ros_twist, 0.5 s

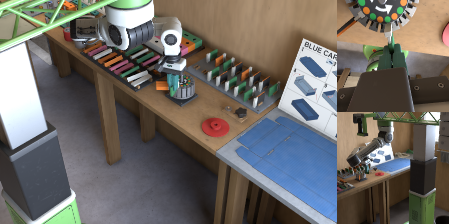R 567 53 104, -2 -6 -100, 35 -94 5, 7. Base. Camera -415 -911 1161, 53 54 -65, 70 -71 -1

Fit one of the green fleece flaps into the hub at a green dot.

twist: {linear: {x: -0.002, y: -0.004, z: -0.067}, angular: {x: 0.09, y: -0.05, z: 0.00}}
gripper: {position: 0.000}
cmd_vel: {linear: {x: 0.000, y: 0.000}, angular: {z: 0.000}}
